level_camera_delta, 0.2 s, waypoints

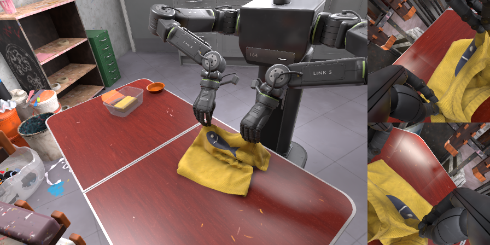R 35 498 644, 0 100 0, -47 0 -88, 0, tips 12 36 104, 18 42 105, 3 42 105, -11 38 102, -23 40 92. L 156 506 560, 0 100 0, 80 0 60, 0, tips 13 -36 105, 18 -47 105, 3 -39 106, -11 -38 102, -23 -40 92. Base. Camera 619, -6 60 80, 99 10 0

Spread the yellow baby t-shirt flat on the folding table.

R500500500500500500500t506536476i497478488m501488494r500500500l500500500 L500497497499501500500t505462475i498522489m503512492r500499500l500499500 B500500500
